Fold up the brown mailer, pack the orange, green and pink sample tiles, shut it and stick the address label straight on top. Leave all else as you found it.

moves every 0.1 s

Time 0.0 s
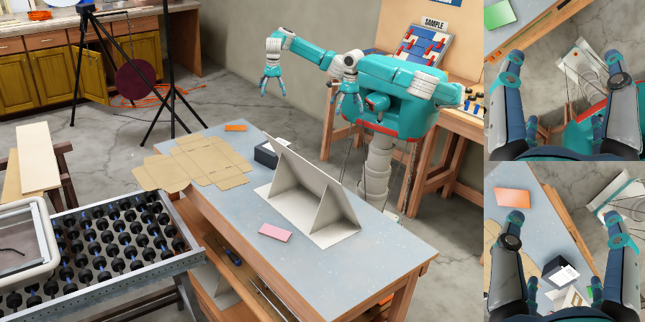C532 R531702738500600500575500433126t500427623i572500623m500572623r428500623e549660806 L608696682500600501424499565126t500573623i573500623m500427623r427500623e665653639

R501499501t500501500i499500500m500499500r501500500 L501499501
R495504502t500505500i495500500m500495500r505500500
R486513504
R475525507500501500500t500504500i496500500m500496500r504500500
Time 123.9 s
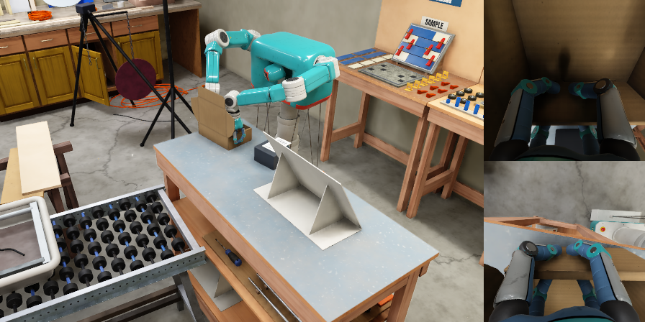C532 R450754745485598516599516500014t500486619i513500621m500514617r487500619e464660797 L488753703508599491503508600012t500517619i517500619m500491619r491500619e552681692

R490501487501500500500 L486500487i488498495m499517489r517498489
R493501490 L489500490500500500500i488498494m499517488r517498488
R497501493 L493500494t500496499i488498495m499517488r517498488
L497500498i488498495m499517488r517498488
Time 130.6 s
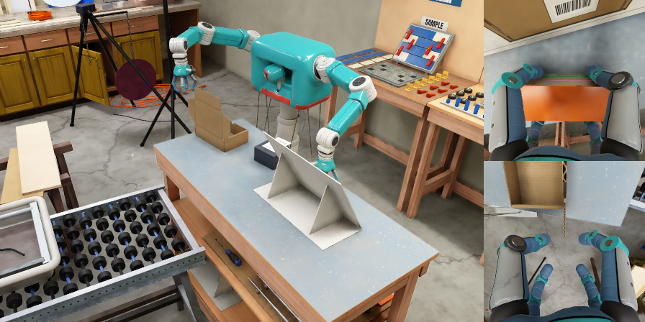C532 R426705744508599493400508504055t500466623i535500623m500534623r466500623e447656815 L580757627500600500409500541077t500547623i545500623m500457623r459500623e622676679

L500484501m502529492
L500471500i467500491m502529492
L500463500m502530492
L501473500m502530492
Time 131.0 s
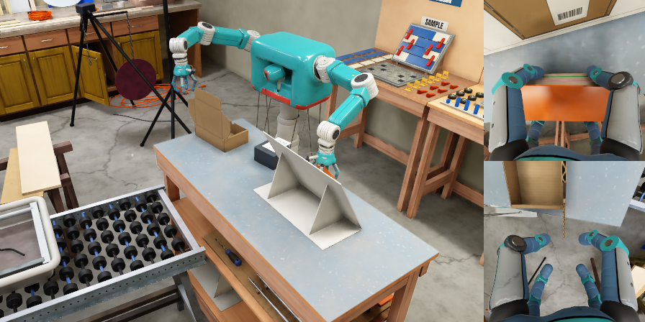C532 R426705744508599493400508504055t500466623i535500623m500534623r466500623e447656815 L580748627500600500409500541077t500547623i545500623m500457623r459500623e624672680

Lm502530492
Lm502530492
Lm502530492
L500496502m503530492
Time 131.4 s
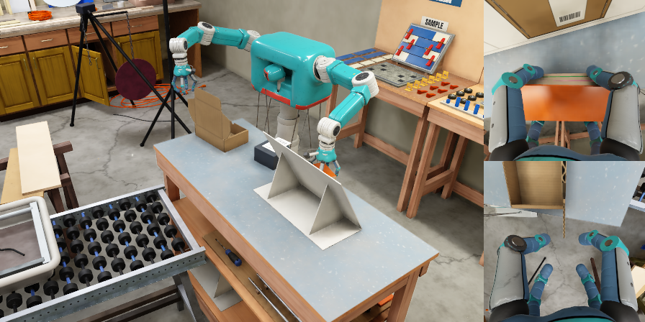C532 R426705744508599493400508504055t500466623i535500623m500534623r466500623e447656815 L580746627500600500409500541077t500547623i545500623m500457623r459500623e624671681

L495488506500503500500m503530492
L489478511500506500500m503530492
L481467518500509500500m503530492
L474461524500513500500m503530492
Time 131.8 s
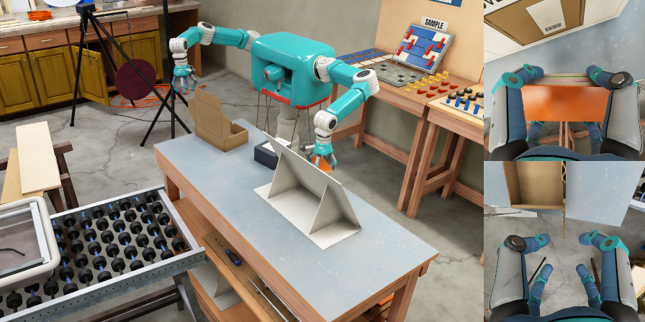C532 R426705744508599493400508504055t500466623i535500623m500534623r466500623e447656815 L576738632500600501413500549077t500547623i545500623m500457623r459500623e625668682

L468466529499516500500m503530492
L465475534500518500500m504530492e492489500
L462486536500519500500m504530492
L461494536500519500500m504530492
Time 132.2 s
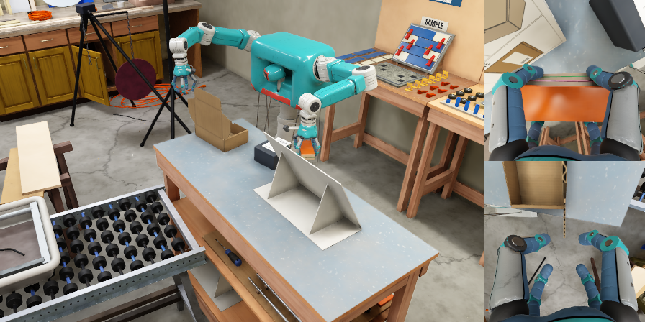C532 R426705744508599493400508504055t500466623i535500623m500534623r466500623e447657815 L560728645500600500428501570077t500547623i545500623m500457623r459500623e622664681

L461500536501519500500m504530492
L461501536501520500500m504530492
L461501536500520501500m504530492
L461500536500519501500m504530492
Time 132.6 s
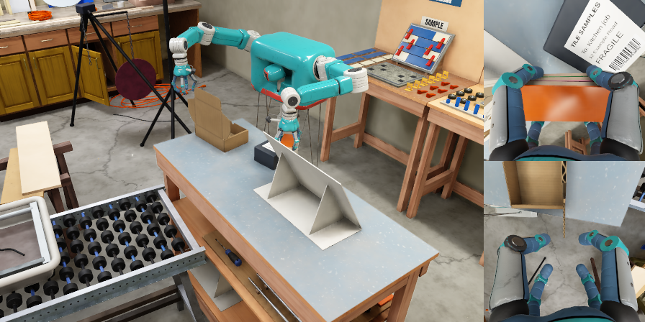C532 R426705744508599493400508504055t500466623i535500623m500534623r466500623e447657815 L543729660500600500452500588077t500547623i545500623m500457623r459500623e612665679

L462501536500519500500m504530492e468501496
L462501536500519500500m505530492e465499498
L461501536500519501500m505530492r526499494
L461501537501519501500m505530492r526499494
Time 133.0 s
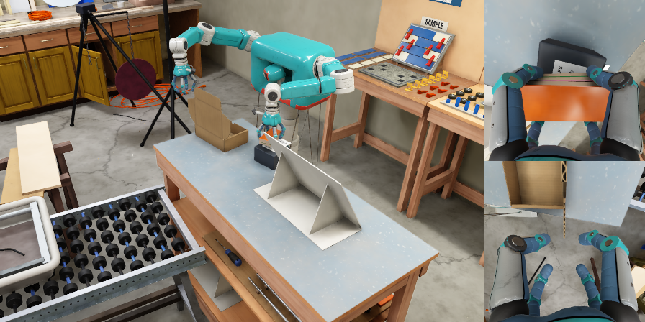C532 R426705744508599493400508504055t500466623i535500623m500534623r466500623e447657815 L526730676500600500479500598077t500547623i545500623m500457623r459500623e597666678

L460500537500517500500m505530492
L459501537500515500500i468499491m505530491r526499493
L458501538500512500500i467499491m505530492r526499493
L458501537500507501500i467499491m505530492r526499493
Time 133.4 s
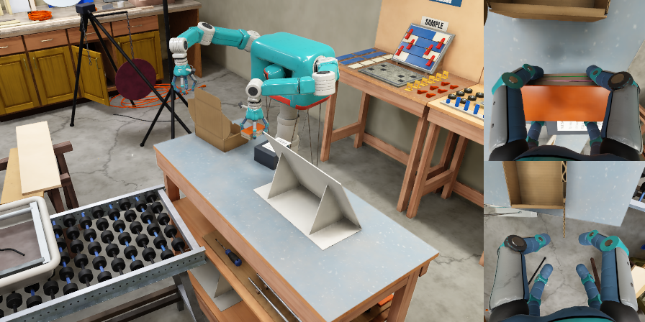C532 R426705744508599493400508504055t500466623i535500623m500534623r466500623e447657815 L508732691501600500502500600076t500547623i545500623m500457623r459500623e578669680

L458500537500503501500i467499491m505530492r526499493
L458500537i467499491m505530491r526499493
L458501537i467499491m505530491r526499493e453501525
L458503537i467499491m505530491r525499493e453503529
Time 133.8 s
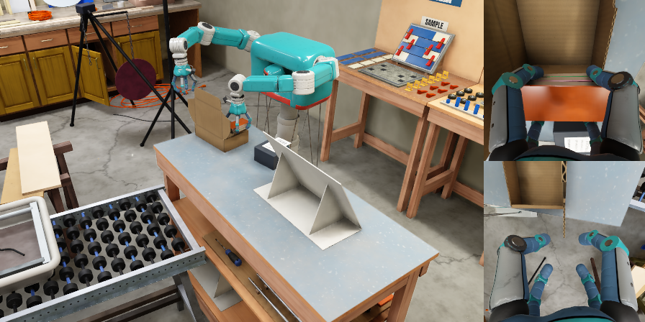C532 R426705744508599493400508504055t500466623i535500623m500534623r466500623e447657815 L489733707500600500504500600076t500547623i545500623m500457623r459500623e558670689

L459505537500501501500i468499492m505530492r525499494
L462508537m505530492r525499494
L471509530m506530492r525499494
L481508522i467499491m506530492r525499494
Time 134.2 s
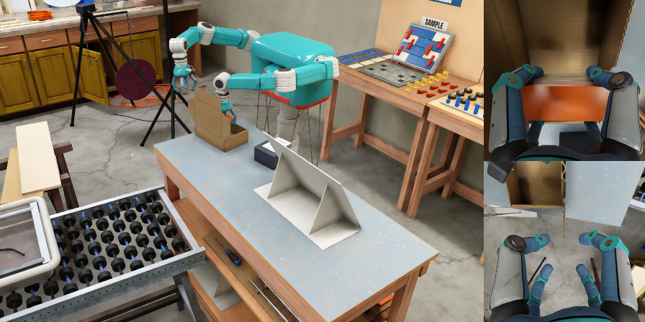C532 R426705744508599493400508504055t500466623i535500623m500534623r466500623e447656815 L472737722500600501505499600076t500547623i545500623m500457623r459500623e541674702

L491504512i467499491m506530492r525499494
L498500504t501483498i467499492m506530492r525499494
Lt501483498i468499492m506530492r525499494
Lt501483498i468499492m506530492r525499494
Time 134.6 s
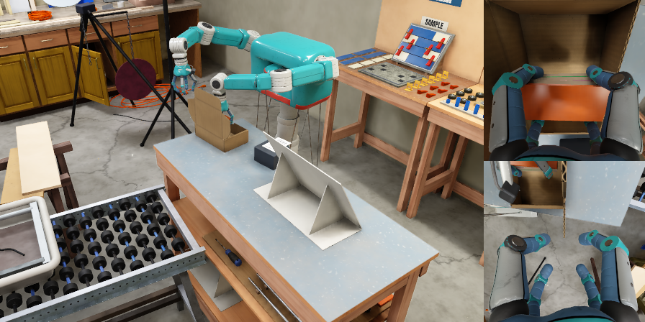C532 R426705744508599493400508504055t500466623i535500623m500534623r466500623e447656815 L470739725500600501505500600076t500547623i545500623m500457623r459500623e539676705

L501497500499500500500t501483498i468499491m506530492r525499494
Lt501483498i467499491m506530492r525499494
Rt500504500i495500500m500495500r505500500 L501506501t501483498i467499491m506530492r525499494
L501521501t501483498i468499492m506530492r524499494
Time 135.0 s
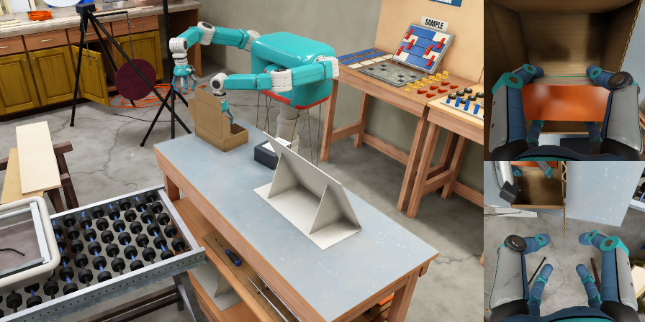C532 R426705744508599493400508504054t500466623i534500623m500534623r466500623e447656815 L470740725500600500505500600076t500547623i545500623m500457623r459500623e539676705

L501533501t501483498i468499492m506530492r524499494
Rt500504500i496500500m500495500r505500500 L500536501t501483498i467499491m506530492r524499494
Rt500504500i496500500 L501528501t501483498i467499491m506530492r524499494
Rt500501500i498500499r503500499 L501515501t501483498i467499491m506530492r524499494
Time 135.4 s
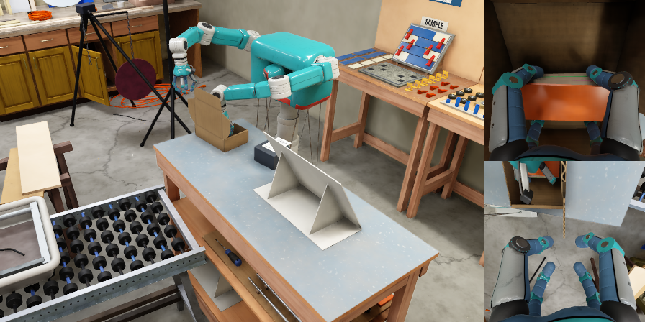C532 R426705744508599493400508504043t500472623i529500623m500528623r472500623e447656815 L470755725500600500505500600076t500547623i545500623m500457623r459500623e537685706

Rt500506498i489500497m500490497r511500497 L501505500t501483498i468499491m506530491r524499494
Rt500501500i497500499m500497499r503500499 L501501500t501483498i468499491m507530491r524499494
Rt500508498i489500497m500489496r511500497 L501500501i468499491m507530491r524499494
Rt500500501i500500501m500500501r500500501 Li468499491m507530491r524499494
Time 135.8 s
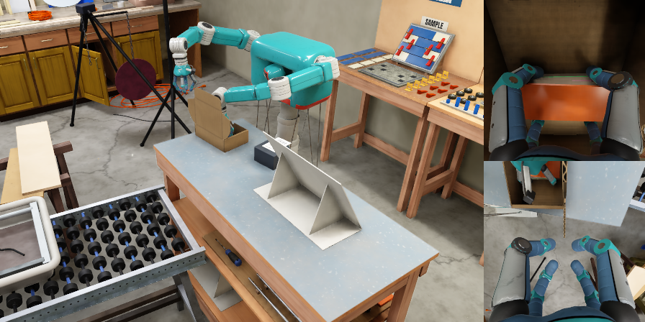C532 R426704744508599493400508504033t500475622i522500621m500522621r478500621e447656815 L470757724500600500505500600076t500547623i545500623m500457623r459500623e537686706

Rt500498501i504500502m500505502r495500502 Li468499491m507530491r524499494
Lt501483498i468499492m507530492r524499495
Lt501483498i468499492m507530492r524499495
L501501501t500492499i483499497m503516497r512499498
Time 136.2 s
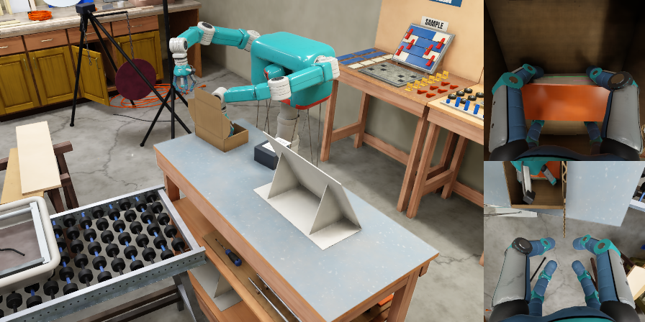C532 R426705744508599493400508504039t500474623i525500623m500526623r474500623e447656815 L470757725500600500505500600077t500547623i545500623m500457623r458500623e537686706

Rm500501500 L501500501t500499500i499500500m500501500r501500500
Ri501500500 Lt500502500i501500500m500499500r499500500
L501499500t500502500i502500500m500498500r497500500
L501493500t500503500i503500500m500497500r496500500
L501484500t500508500i508500500m500490500r488500500
L501482501t500511500i511500500m500486500r485500500
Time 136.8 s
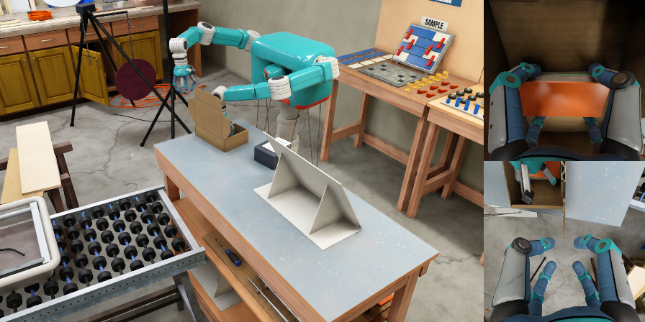C532 R426705744508599493400508504040t500473623i526500623m500527623r474500623e447656815 L470754724500600500505500600087t500552623i550500623m500452623r453500623e538684706

Lt500507500m500489500r489500500
L501497501t500501500i504500500m500495500r495500500
hold
Lm500501500
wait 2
